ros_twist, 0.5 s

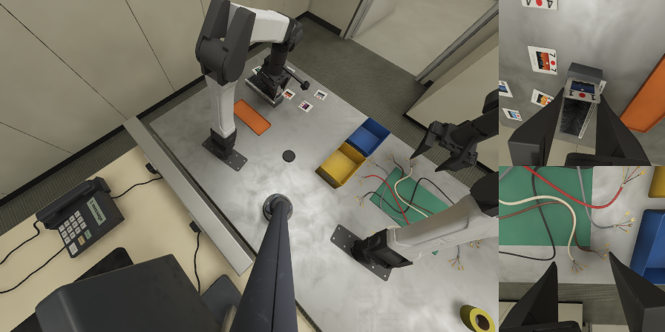R 397 -296 120, -2 -2 -100, -3 100 -2, 75. L 399 272 71, 14 14 -98, -98 17 -11, 49. Camera -116 34 619, 29 22 -93, 61 -79 0

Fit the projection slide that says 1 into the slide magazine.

right_twist: {linear: {x: 0.000, y: 0.000, z: 0.000}, angular: {x: 0.00, y: 0.00, z: 0.00}}
right_gripper: {position: 0.075}
left_twist: {linear: {x: 0.008, y: -0.002, z: -0.024}, angular: {x: 0.03, y: 0.11, z: -0.01}}
left_gripper: {position: 0.046}
